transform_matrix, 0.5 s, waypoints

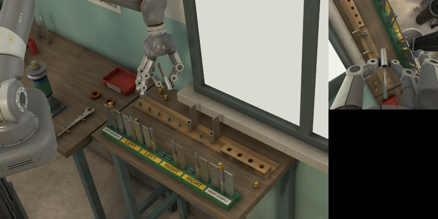R 558 189 230, -4 -34 -94, -100 -4 6, 0, tips 0 -13 175, 30 94 177, 0 10 178, -30 95 176. Camera 301 -1243 1365, 12 75 -65, 95 -28 -14
matrix: 0.057 -0.998 -0.042 0.558 -0.941 -0.040 -0.337 0.189 0.335 0.058 -0.941 0.230; gripper: 0.000; thumb: 0.000 -0.013 0.175; index: 0.030 0.094 0.177; middle: 0.000 0.010 0.178; ring: -0.030 0.095 0.176

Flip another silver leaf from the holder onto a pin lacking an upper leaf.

matrix: 0.236 -0.949 0.207 0.546 -0.620 -0.311 -0.720 0.149 0.748 0.042 -0.662 0.236; thumb: 0.000 -0.008 0.173; middle: 0.000 0.001 0.174
